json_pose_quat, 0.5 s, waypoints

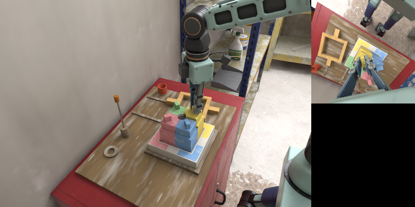R 405 -15 179, 0 0 -100, -70 71 0, 13. Base. Camera 201 521 669, 43 -64 -64, -86 -50 -9
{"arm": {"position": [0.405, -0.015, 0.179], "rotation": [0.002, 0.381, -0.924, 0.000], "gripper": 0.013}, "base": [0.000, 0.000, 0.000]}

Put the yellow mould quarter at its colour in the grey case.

{"arm": {"position": [0.405, -0.015, 0.169], "rotation": [0.001, 0.381, -0.924, 0.000], "gripper": 0.000}}
